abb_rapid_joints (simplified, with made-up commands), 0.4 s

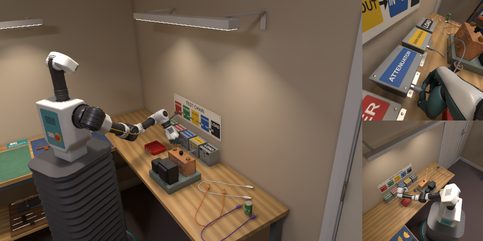R joints 49 -8 40 -36 -92 133, 613 -248 42, 34 1 -94, -49 -85 -19, 0, tips 17 37 106, 19 53 108, 7 45 63, -10 43 56, -22 42 51. Torso joints 363. Base. Camera -801 -1256 997, 75 51 -41, 54 -84 -6
MoveAbsJ [48.8,-8.1,40.1,-35.5,-92.0,133.1], v10, fine, tool0;
g_MoveTo 0.0;
Set_thumb [16.8,37.5,105.9];
Set_index [18.9,53.0,108.0];
Set_middle [6.7,44.8,62.6];
Set_ring [-10.5,42.9,55.9];
Set_little [-21.9,41.9,50.9];
Set_torso [362.5];
Set_base [0.0,0.0,0.0];

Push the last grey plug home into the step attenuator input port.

MoveAbsJ [52.5,-7.4,33.9,-34.5,-90.4,135.1], v80, fine, tool0;
Set_thumb [19.6,50.7,98.0];
Set_index [22.1,38.8,98.9];
Set_middle [6.7,44.6,62.7];
Set_ring [-10.7,43.2,55.6];
Set_little [-21.5,41.9,50.9];
Set_base [-0.1,0.0,0.0];
